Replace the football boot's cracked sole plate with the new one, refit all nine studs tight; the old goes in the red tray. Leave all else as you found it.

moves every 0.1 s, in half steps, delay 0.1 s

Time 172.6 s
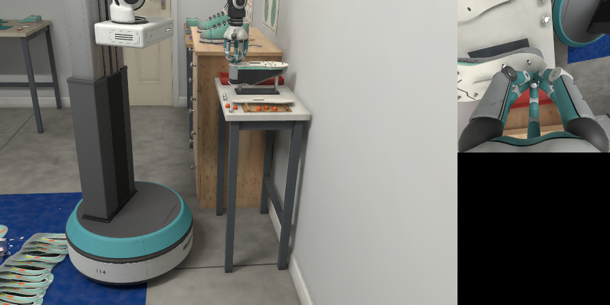C525 R510598705500600500450500587016t500485645i514495645m509514646r491514646l486495645e448455681

hold
R498498496
R498494496
R498490498i488506492r508485490
R496486498
R496484498t500506496i490505494m493490493r505489493l511504494
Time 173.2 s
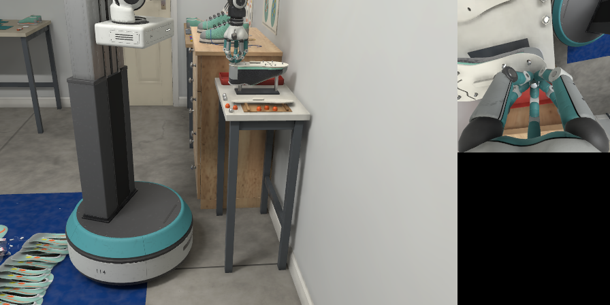C525 R510596705500600500450500587014t500486645i513495645m508512646r492513645l486495645e447454681

R496486498t500505497i493504496m495492495r503491495l508503495
R498490498
Rl509503495
Rm496492495
hold
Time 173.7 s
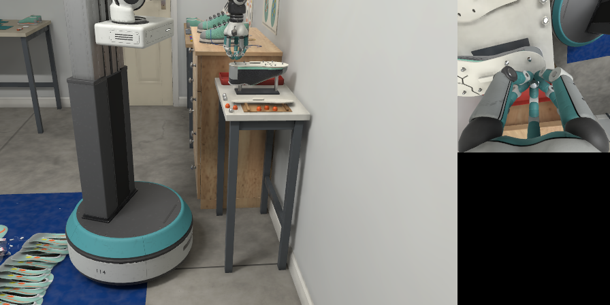C525 R510594704500600500450500587014t500485645i514495645m508512646r491513646l485495645e445453680

R496498498
R496488494500504500500
R497480484500510500500
R495482456500528500500
R493492425500550500500i493502496m497492496r503491495l508504495
R493504401500566500500
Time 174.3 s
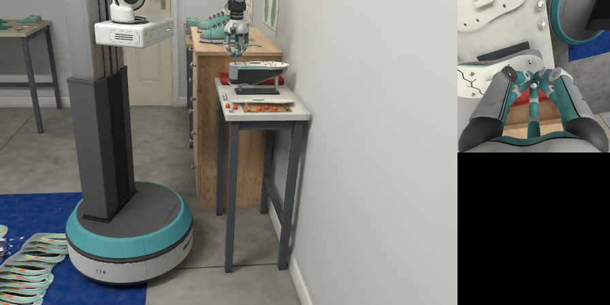C525 R510590700500600500459500591014t500485645i514495645m508512646r491513646l485495645e443451678

R493516395500570500500
R494544417500556500500t500507496i490504494m495491494r504490494l510504494
R494572449500536500500i489504493m494490493r504488493l512504493
R496592478498516500500t500508495i488505493m494489493r505488493
R499598492m494490494
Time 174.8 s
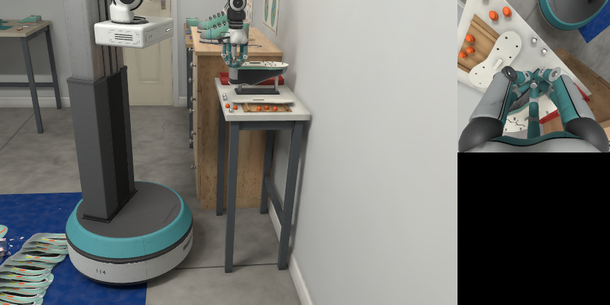C525 R509599678500600501511499599014t500485645i513495645m508512645r491512645l485495645e448453670

R498600498
R496598498
R496582500
R496562500
R498540498
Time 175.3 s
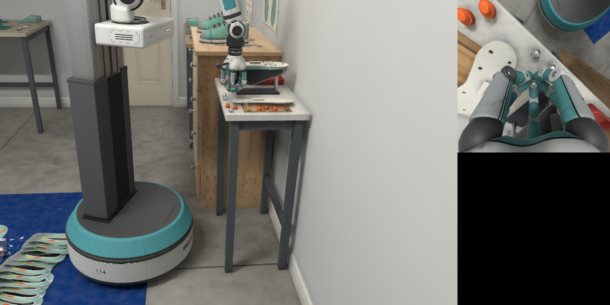C525 R509625677499600500512500599014t500485645i513495645m508512645r491512645l485494645e467469671

R496524498t500506497i492503495m496492496r503491495l510504495
R498510498t500502499i497501498m499497498r501497498l503501498
Rt500499500i501500500m500501500r500501500l499500500
Rm501501500
Rt500499500m501501500r499501500
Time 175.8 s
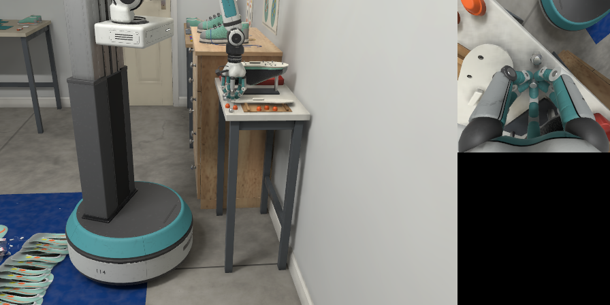C525 R509631677500600500512500599015t500484645i514494645m508512645r491513645l484494645e470473672

Ri501500500m501501500l499500500
Rt500497500i503499500m502503500r497503500l497499500
hold
Rt500496500i503499500m502503501r497503501l497499500
Rm502503501l497499500
